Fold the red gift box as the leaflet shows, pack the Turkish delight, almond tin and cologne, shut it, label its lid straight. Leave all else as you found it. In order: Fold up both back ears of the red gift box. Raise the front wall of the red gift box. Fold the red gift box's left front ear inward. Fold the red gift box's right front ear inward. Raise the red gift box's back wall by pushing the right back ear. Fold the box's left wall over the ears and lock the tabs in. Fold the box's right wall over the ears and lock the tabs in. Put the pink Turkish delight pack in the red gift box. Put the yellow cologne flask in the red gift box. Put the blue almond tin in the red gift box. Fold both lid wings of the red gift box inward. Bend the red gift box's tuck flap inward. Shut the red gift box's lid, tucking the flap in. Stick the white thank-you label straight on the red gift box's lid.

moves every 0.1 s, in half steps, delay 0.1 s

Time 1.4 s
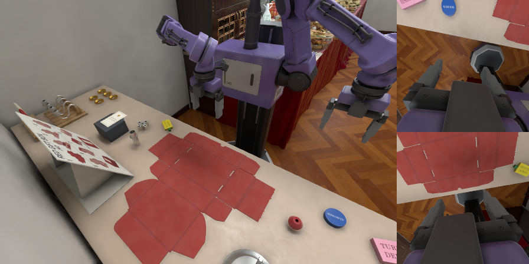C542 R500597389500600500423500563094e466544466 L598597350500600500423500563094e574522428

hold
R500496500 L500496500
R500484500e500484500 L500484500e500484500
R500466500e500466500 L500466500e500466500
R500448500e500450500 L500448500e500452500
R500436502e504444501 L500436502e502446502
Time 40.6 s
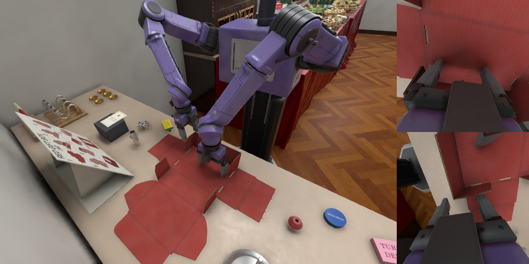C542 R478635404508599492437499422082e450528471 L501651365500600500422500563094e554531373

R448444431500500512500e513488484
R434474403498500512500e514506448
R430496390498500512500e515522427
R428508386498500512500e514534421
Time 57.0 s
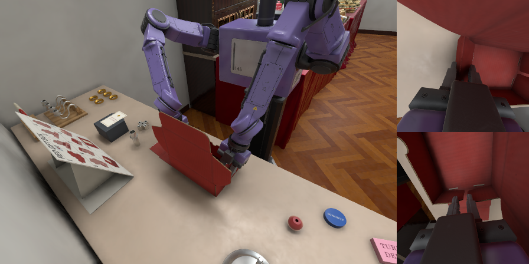C542 R471635387506599509435511424020e455536452 L511640348468594485428486567026e562515381

L493510491469494505492e504506484
L494514487456490509500e514514460
L496516487454490511490e512526447
L498520486466492511490
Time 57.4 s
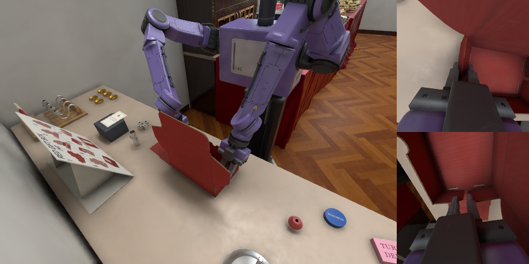C542 R471635387506599508435510424020e455536452 L511640347465587464425497566019e563516377

L500526488481494507491
L500530488493498503491
L497532491498498500493
L497534491500498500493
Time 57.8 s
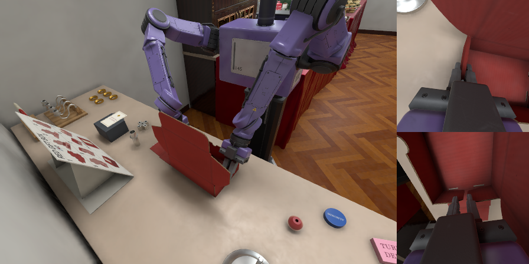C542 R471635387506600508435510424020e455536452 L512641346463582457424500565014e564519373

L497536491500498500493
L497536493500500498493
hold
hold
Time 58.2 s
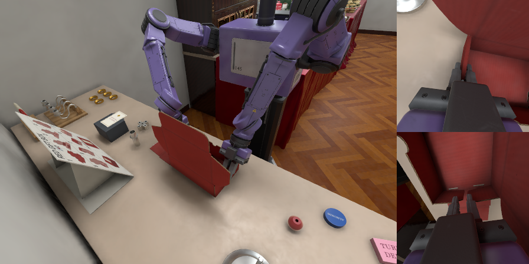C542 R471635387506600508435510424020e455536452 L512641346462582456424500565013e564519372

L497530493502498498500
hold
hold
hold
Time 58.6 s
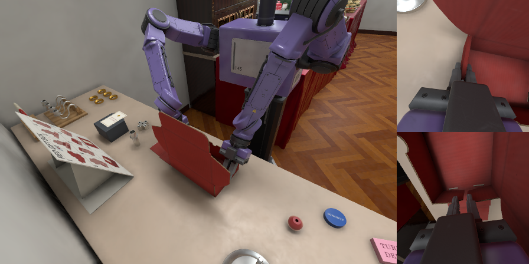C542 R471635387506600508435510424020e455536452 L512641346462582456424500565013e564520372

hold
hold
hold
L497532493502498498507
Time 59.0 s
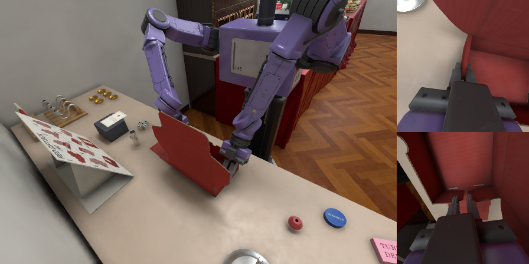C542 R471635387506600508435510424020e455536452 L512641346462582456424500565013e564520372

L497536493
L497538493500500498507
L497536493
L499536494
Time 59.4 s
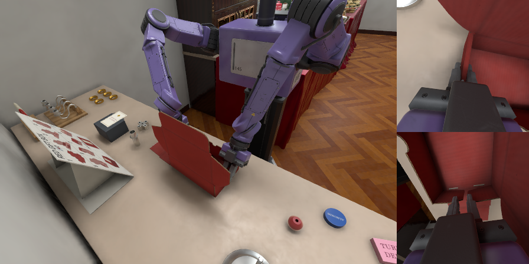C542 R471635387506599508435510424021e455536452 L511645345463582457424500565014e562522371

L499536496500498500500
hold
hold
L497528493
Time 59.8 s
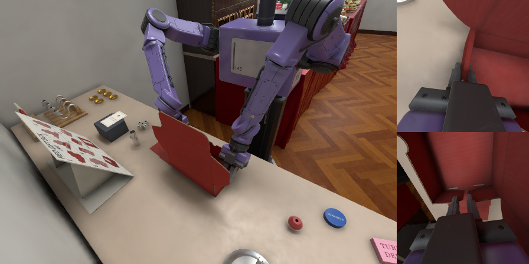C542 R471635387506599508435510424021e455536452 L512647346465584458424500565014e562523371

hold
hold
L497530493495500503509
L497534493
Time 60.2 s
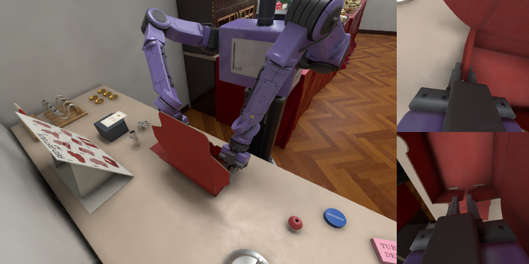C542 R471635387506599508435510424021e455536452 L512647346465584458424500564014e562523371

hold
L495532493493500505509
hold
hold
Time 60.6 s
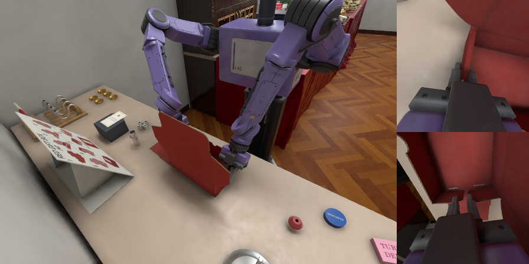C542 R471635387506599508435510424021e455536452 L512647346466585459423500564015e561523371

hold
hold
hold
R493490503502534500479 L498526488488502500525
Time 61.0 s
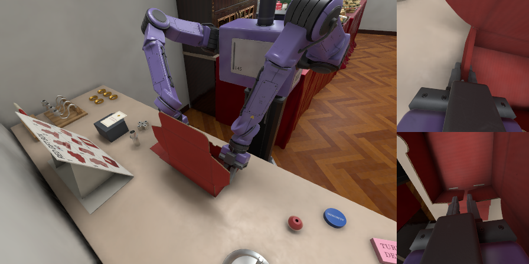C542 R471635387506599508435510424021e455536452 L512647346466585459423500564015e561523371

R482462511501570504500e508456528 L502522486484502496500
R453452529499600506500 L507522481476502488500e464520525
R425462551499612508500 L510520477472500484500e459524528
R405492568501616508500 L509520481476500486500e467524517
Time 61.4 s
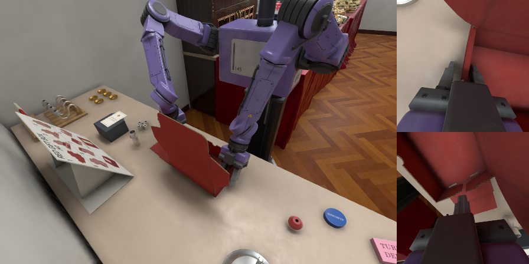C542 R465629393506600504407507464000e455528459 L513647345472584453424511564040e557523377

R395514577501616508500
R393532581501616508500
R397544581501614508500 L498522490493502505500
R408564571501600508500 L493520495500502512500
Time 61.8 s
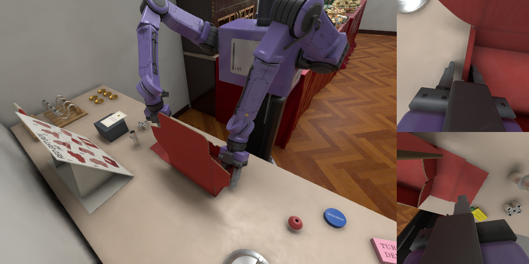C542 R447632407503600500405503532000e455522468 L514647344476583450425517564040e556523378

R425580555501580506500 L488518498505500519500
R453586531501550504500e485534478 L486516502511500524500
R476578513 L486514502513500524497
R491554503 L488514500507500519500
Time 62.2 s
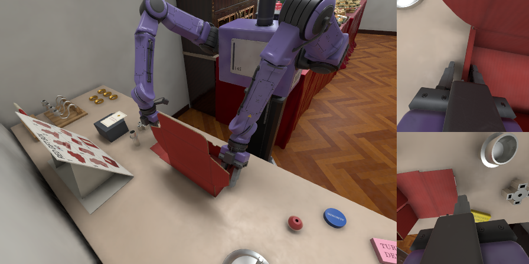C542 R437646415501600500424501565000e453527466 L512647345468584456424505564039e561523371

hold
R500510498 L493514495497500508497
hold
L495516495497500504497
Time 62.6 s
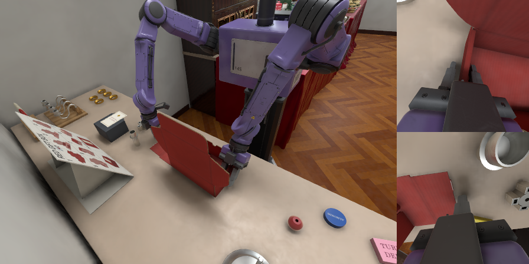C542 R437649415501600500424500565000e452528464 L512647345465583457424501564034e563524369

hold
L497516493497500504497
L495514493
L495514493495500503497
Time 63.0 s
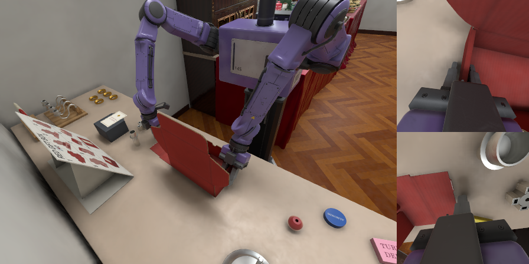C542 R437649415500600500424500565000e452528464 L512647346465584458424500564028e563524368

hold
L495514493495500503497
hold
L495516495497500504497
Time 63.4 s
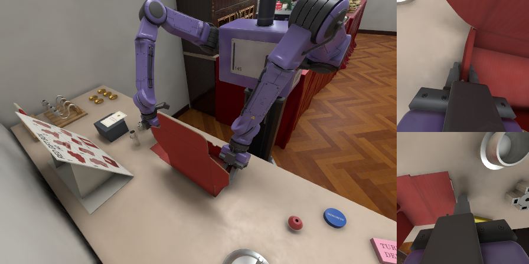C542 R437649415500600500424500565000e452528464 L512647345465583458424501564022e563524369

hold
L495516495497500504497
hold
L495514493495500503497
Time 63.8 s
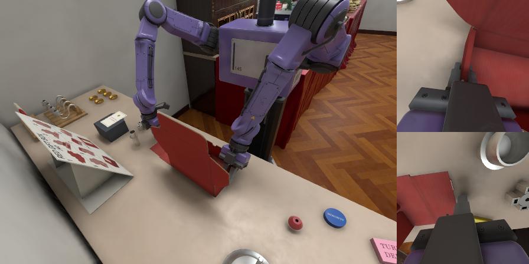C542 R437649415500600500424500565000e452528464 L512647346465584458424500564016e563524369

hold
hold
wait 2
R501510496500502500500
R505516497500504500500
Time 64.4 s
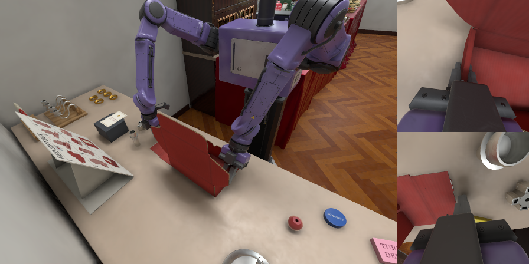C542 R437649415500600500424500565000e452528464 L512647346465584458424501564014e563524369

R507520495
R507516491
R510510489502502500500
R510504487
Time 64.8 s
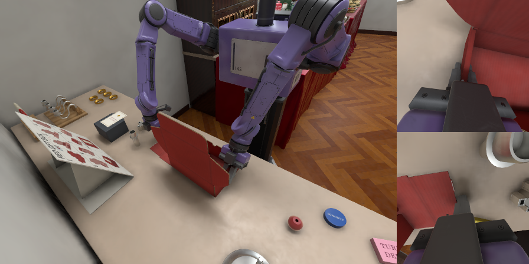C542 R438651414500600500425500566000e453529462 L512647346465584458424501564014e563524369

R508502489
R505500491500500500500
R501496494
R501490494
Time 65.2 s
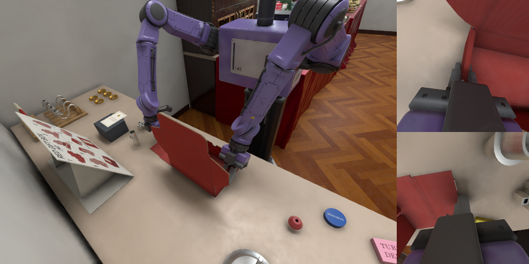C542 R439651413500600500425500566000e454529460 L512647346465584458424501564014e563524369

R501486494
R503482492
R503480492497500495500
R505478491493500493500
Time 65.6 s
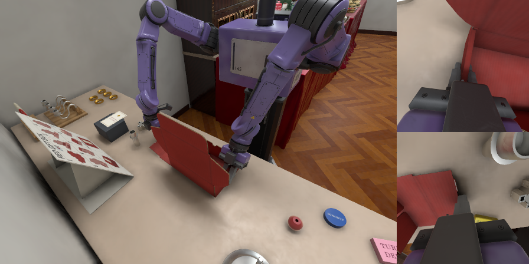C542 R439648413500600500425500566000e454527462 L512647346465584458424501564014e563524369

R508476489491500491500
R510476487490500488500
R513474484488500486500
R515474482488500486500
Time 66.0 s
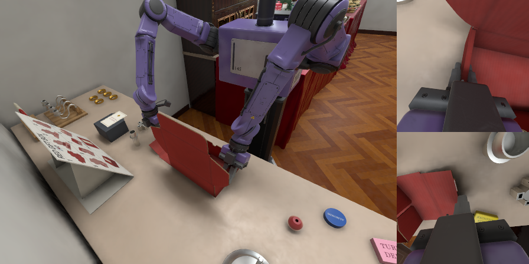C542 R440644412506600495425508566000e452526468 L512647346465584458424501564014e563524369

R517476478488500484500
R520476477488500486500
R524478475488500486500
R527480472490500488500
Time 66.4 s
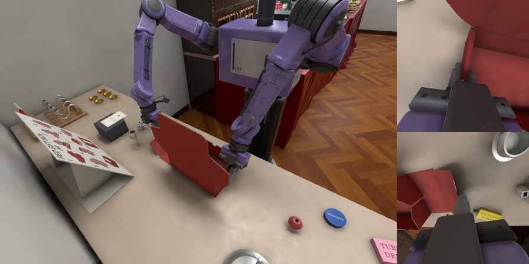C542 R443639410513598488426518565000e450527474 L512647346465584458424501564014e563524369

R529486470
R531496468e499504492
R531508468e501506480
R531522468e500512472
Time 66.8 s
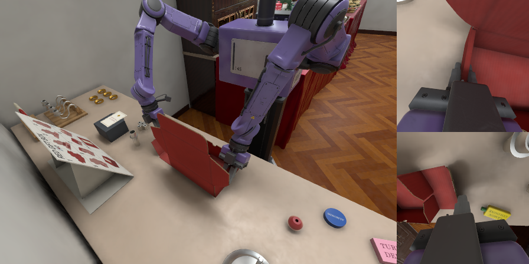C542 R448637406516598485427522565000e450527474 L512647346465584458424501564014e563524369

R529528470e506510460
R525522471502500500500e510504461
R524498475e512494477
R524472473498500498512e511486496
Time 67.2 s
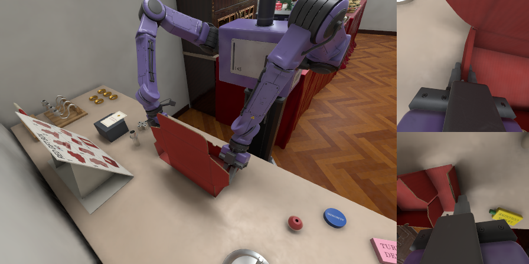C542 R452640402516598486427521565000e451527468 L512647346465584458424501564014e563524369

R529458470495500493500e506484511
R529454470491500491540e501486518
R529462468488500486500e492500525
R529474468485500481519e481516530
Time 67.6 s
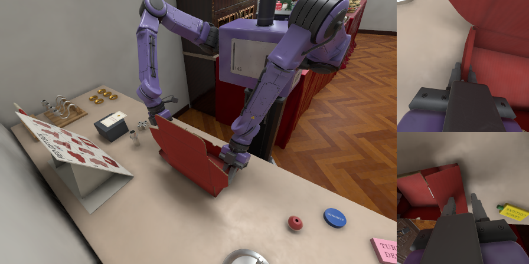C542 R457633397520596482428527564039e452525470 L512647346465584458423501564014e563524369

R534490465481500477500e471534528
R534504465479500477500e468544523
R527508472484500483500
R513508484
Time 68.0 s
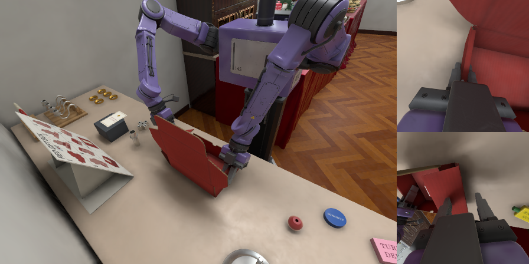C542 R463631392532591472432542560058e447531474 L512647346465584458423501564014e563524369

hold
hold
hold
R517508478495500491492
R536512463490500486488
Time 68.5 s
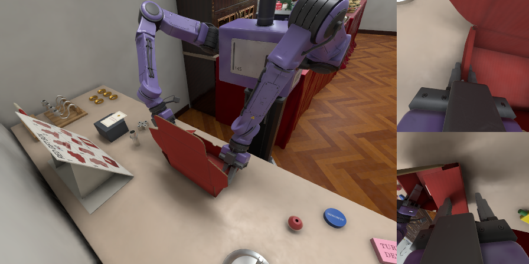C542 R464632392533590471432544559058e447532474 L512647346465584458423501564014e563524369

R548518453
R545520456496502497497
R531522466504502513500
R518524476508502526493
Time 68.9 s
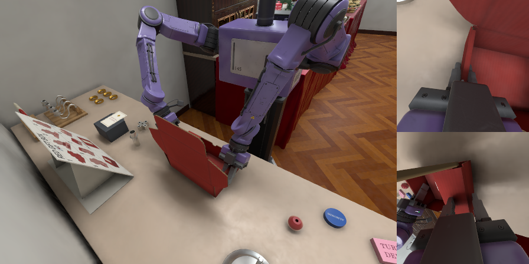C542 R471634385537587467435550557043e448534467 L512647346465584458423501564014e563524369

R504524484508502542500
R498526488504504553494
R494526487497506558500
R492524485493508558500
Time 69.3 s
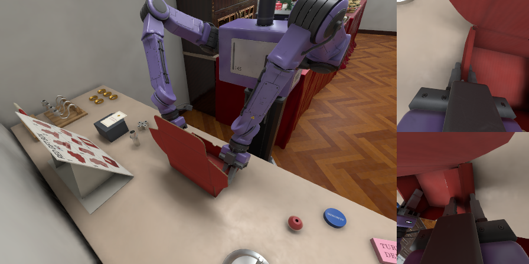C542 R472637383514594469426530560033e466520452 L512647346465584458423501564014e563524368

R490518486491506543500
Re584488454
hold
Re481506505
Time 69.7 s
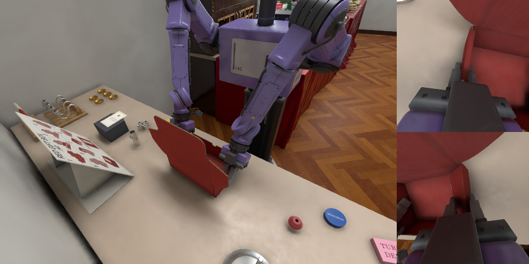C542 R472639382490594466422514561032e485515441 L512647345465584458423500564015e563524369

Re472506512
Re461508516
R499504496e452512521
Re439518527
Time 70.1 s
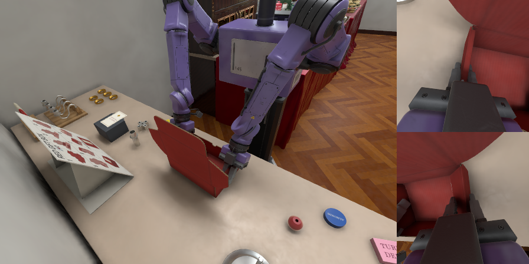C542 R471639382490593466422515561032e479516444 L512647345465584458423501564014e563524369

R499504496500502500492e430524532
R494508497498504514500e472514508
R490510497494508527500e506508485
R491512493488508539493
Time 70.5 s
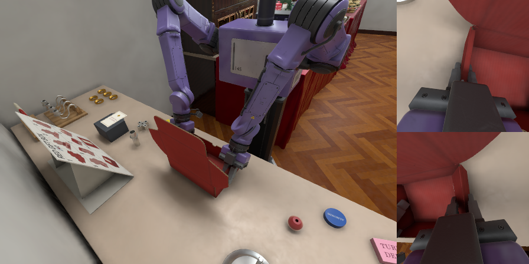C542 R471640382486593465423512562025e473519446 L512647345465584457423501564015e563524369

R487514492484510540500
R485518492481508533490
R484524496487506520490
R486528496493504509490
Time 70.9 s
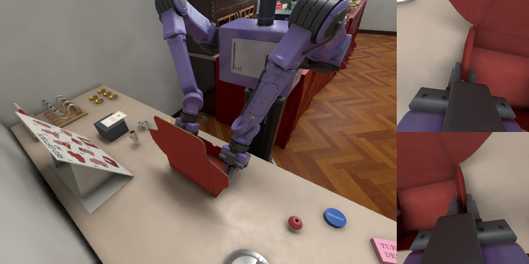C542 R469640383465584458424501565018e473522443 L512647345465584457423501564015e563524369

R488530496499502504491
R491530495502502502493
R491532495502502500493
R493534495502502500493
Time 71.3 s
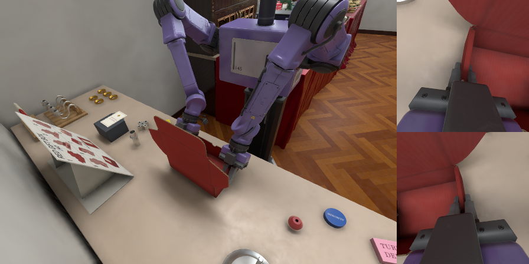C542 R469641383463582456425501566013e472523443 L512647345465584457423501564015e563524369

hold
hold
hold
hold
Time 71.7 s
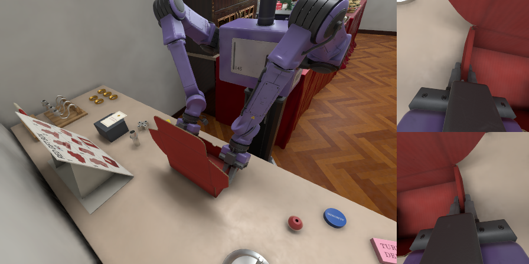C542 R468641383462581456425501566013e472523442 L512647345465584457423501564015e563524369

hold
R493532495502502498507
R493536495
R493540495502502500507
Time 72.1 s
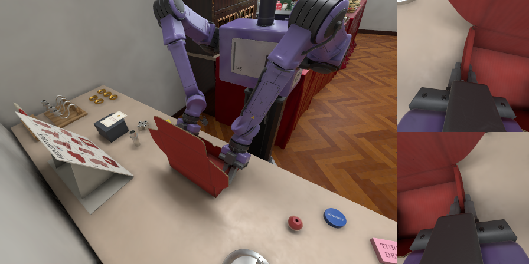C542 R468643383463582456425501566014e472525441 L512647345465584458423501564015e563524369

R495534495502500500507 L495516495
R495534495
R494536497502500500507
R495534495
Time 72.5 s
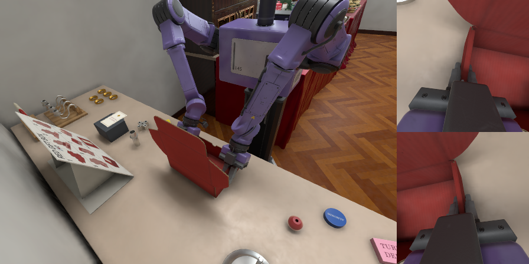C542 R468646383463583457425501566015e471526440 L512647345465583457423501564014e563524369

hold
R493528495497500504507
hold
hold
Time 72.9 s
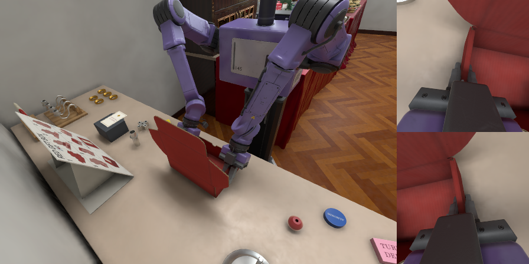C542 R469647383464584459425501566015e472527440 L512647345465583457423501564014e563524369

R493530495495500505509
R493532495
hold
hold
hold
hold
hold
R491532495
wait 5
R491530495
hold
hold
hold
hold
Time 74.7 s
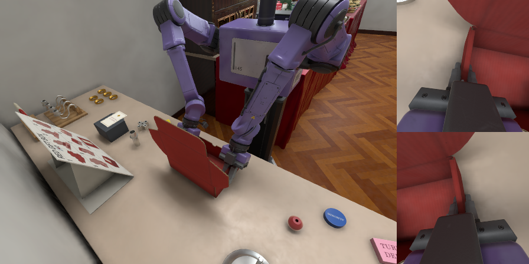C542 R469647383465584459425501566015e471527440 L512647345465583457423501564014e563524369

R491508495495500507490
R491490495
R493486493
R493486493
hold
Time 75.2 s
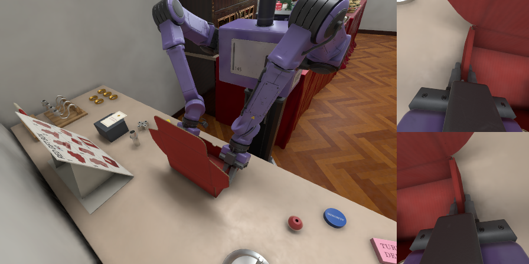C542 R469646383464584459425500566013e472526440 L512647345465583458423500564014e564524369

hold
hold
R493502495493500503506
R495506495
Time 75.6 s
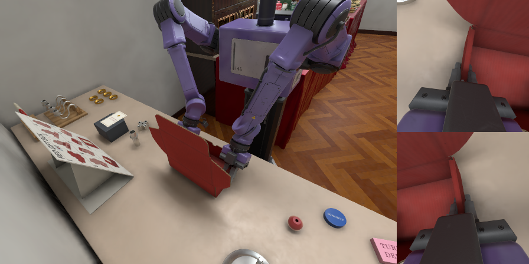C542 R468645383463583459425499566013e472525441 L512647345465583457423500564014e564524368

R495514495496502501506
R495520495
R497524495
R497530495e498524486
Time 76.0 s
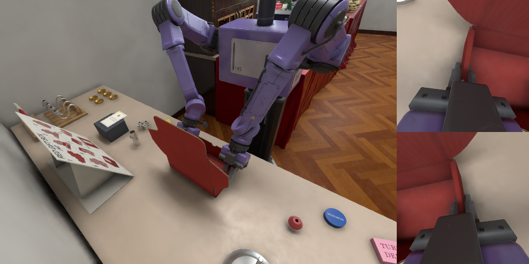C542 R468646383463583457425501566013e471527441 L512647345465584458423501564014e563524369

R496530497498502502506e498524486
R496528497498500502500
hold
hold
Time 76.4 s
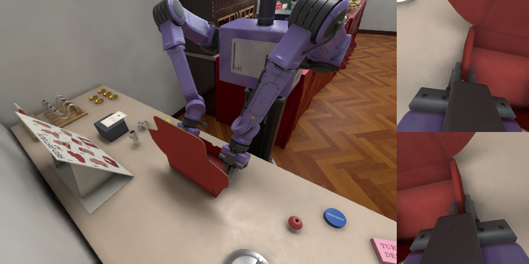C542 R468646383463583458425501566014e472527440 L512647345465584458423501564014e563524369

hold
hold
hold
R492526499501500508526 L495514495497502504493
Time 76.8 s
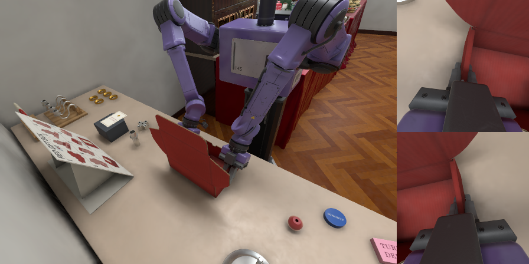C542 R468646383463583458425501566014e472527440 L512647345465584458423501564014e563524369

R490526500506500513500 L495514495497502504493
R483524505513500522500 L495514495495502503493
R481522507518500527500 L495514495495502503520
R481522507513500524500 L497506495
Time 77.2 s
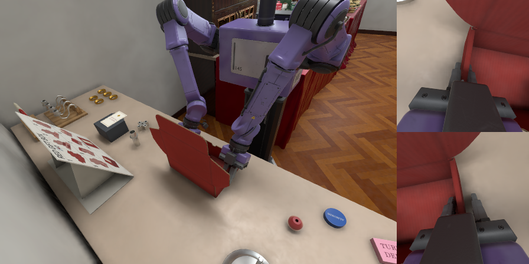C542 R467647384457583464425490566040e477526436 L512647345465584458423500564013e563524369

L495494495
L493480493
R490518498 L491464491
R490508498 L496446497
